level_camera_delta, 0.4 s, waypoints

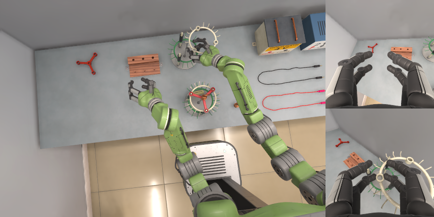R 126 1074 411, -61 54 58, 65 -8 75, 31, tips 18 -24 147, 18 23 147, -18 16 145, -18 -15 145. L -124 957 203, -50 61 61, 87 38 32, 34, tips 18 25 147, 18 -25 147, -18 -26 146, -18 27 146. Base. Camera 1345, -2 99 11, 100 2 0

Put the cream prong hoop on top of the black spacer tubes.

R438510498502491498501t500500500i500500500m500482492r500517493 L500500500500500500499i500500500m500500500r500500500 B500500500
